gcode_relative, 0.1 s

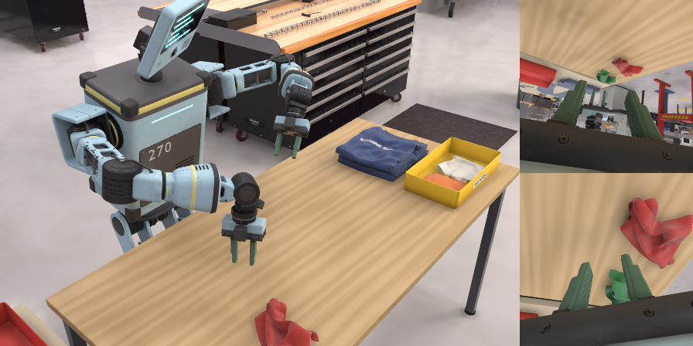R 554 -161 197, 7 -15 -99, 89 46 -1, 38. L 384 232 299, 27 -69 -67, 93 36 0, 50. Base. Camera 1349 -973 1138, -57 64 -51, 75 66 -2

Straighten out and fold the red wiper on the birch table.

T1 G91 G1 X3.4 Y-1.1 Z-5.3 A0.9 B-0.2 C-3.9 S37.7
